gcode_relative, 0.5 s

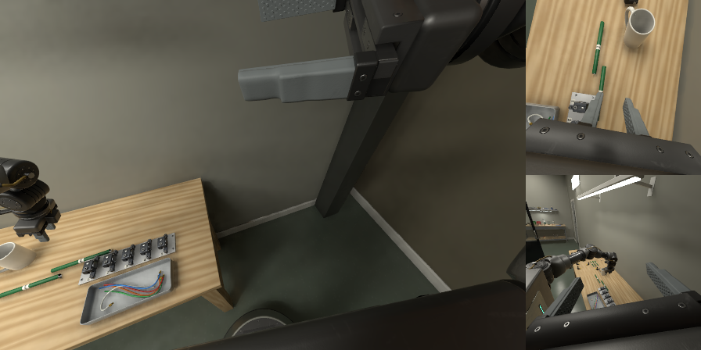R 319 -45 1600, 31 94 -14, 92 -25 29, 110. L 517 684 1048, -6 41 -91, 99 16 0, 36. Base. Head -9 47. Camera 130 -12 1629, 68 -11 -73, -16 -99 0

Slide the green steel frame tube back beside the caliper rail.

T1 G91 G1 X7.0 Y-15.0 Z6.7 A2.6 B1.5 C-1.8 S110.0
T2 G91 G1 X-57.3 Y39.2 Z0.3 A0.0 B-0.1 C4.8 S35.6
M100 (base) 0.4 0.0 -4.4
